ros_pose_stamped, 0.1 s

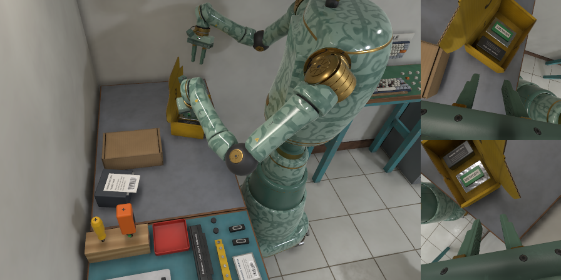R 464 -294 218, 9 25 -96, 95 -31 1, 32. L 427 61 204, 9 -47 -88, -93 -36 10, 40. Base. Camera 288 948 990, 5 -69 -72, -99 -13 6
right_pose: {position: {x: 0.4641, y: -0.2938, z: 0.2179}, orientation: {x: -0.802, y: -0.582, z: -0.112, w: 0.075}}
right_gripper: {position: 0.0322}
left_pose: {position: {x: 0.4272, y: 0.0610, z: 0.2042}, orientation: {x: 0.807, y: -0.536, z: 0.171, w: 0.176}}
left_gripper: {position: 0.0401}
base: {forward: 0.0000, left: 0.0000, turn_left: 0.000}

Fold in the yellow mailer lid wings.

right_pose: {position: {x: 0.4808, y: -0.2943, z: 0.2205}, orientation: {x: -0.756, y: -0.642, z: -0.095, w: 0.090}}
left_pose: {position: {x: 0.4481, y: 0.0706, z: 0.2085}, orientation: {x: 0.755, y: -0.598, z: 0.185, w: 0.196}}
left_gripper: {position: 0.0371}
